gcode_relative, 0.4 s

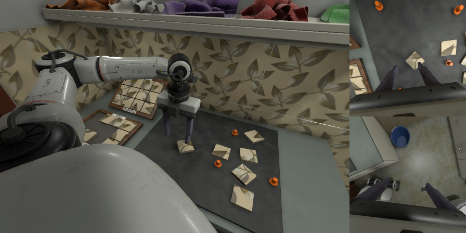R 419 -336 219, 0 0 -100, 0 -100 0, 128. L 357 409 62, -1 1 -100, 50 -87 -1, 70. Base. Head 56 38. Camera 118 72 476, 44 65 -62, 83 -56 0

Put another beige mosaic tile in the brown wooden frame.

T2 G91 G1 X60.2 Y-63.8 Z0.1 A-0.1 B-0.1 C-0.4 S70.3
